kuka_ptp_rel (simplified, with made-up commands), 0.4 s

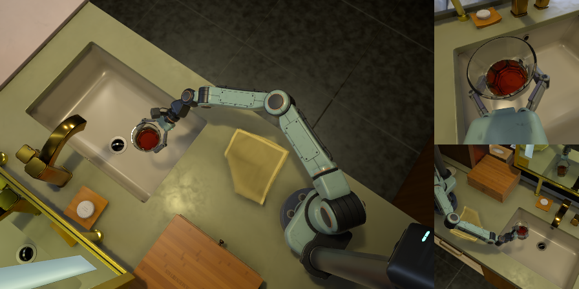R joints 35 94 61 63 3 38 67, 540 98 932, 30 82 -50, 95 -24 17, 80. Camera 195 200 1918, 15 -21 -96, -81 -59 0

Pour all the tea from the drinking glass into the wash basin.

PTP_REL {A1 -6.44, A2 6.41, A3 -1.88, A4 -11.34, A5 -4.74, A6 -11.28, A7 -6.09}
GRIP(70.8)
